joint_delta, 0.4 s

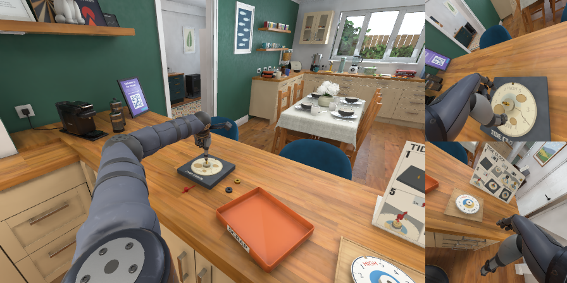R joints 116 29 -82 135 85 -98 105, 368 -50 243, 0 0 -100, 100 0 0, 96, tips 15 -12 123, 21 106 124, 4 106 125, -13 107 122, -28 104 102. L joints 95 87 -97 66 65 -61 47, 449 770 102, -1 0 -100, -48 -88 0, 41, tips 15 -8 124, 15 -86 125, 7 -44 74, -9 -40 65, -22 -39 59. Torso joints 741. Camera 95 80 548, 44 78 -45, 87 -49 0

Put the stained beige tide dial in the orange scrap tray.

R500499500499500500500500 L471496486495507537519492t500495500i500506500m500500499r500500499l500500500
